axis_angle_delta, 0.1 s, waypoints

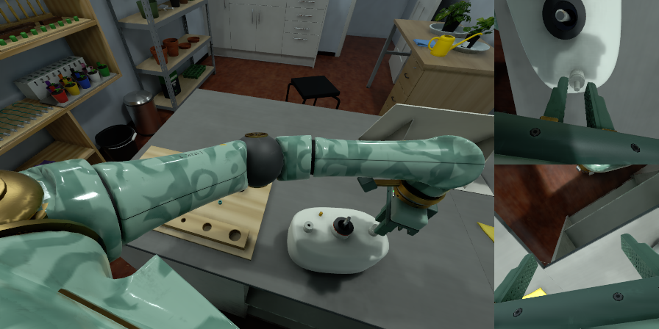R 305 -290 189, 0 0 -100, 0 100 0, 110. L 499 -76 154, 1 0 -100, 99 16 1, 23. Base. Head 35 47. Camera 141 45 597, 56 39 -74, 57 -82 0

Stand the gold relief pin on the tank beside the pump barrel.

right position: 0.0 0.0 0.0
left position: 0.0 0.2 1.9; rotation: -0.38 0.93 0.04 0.7
base: 0.0 -0.1 0.0
head: 0.3 -0.7
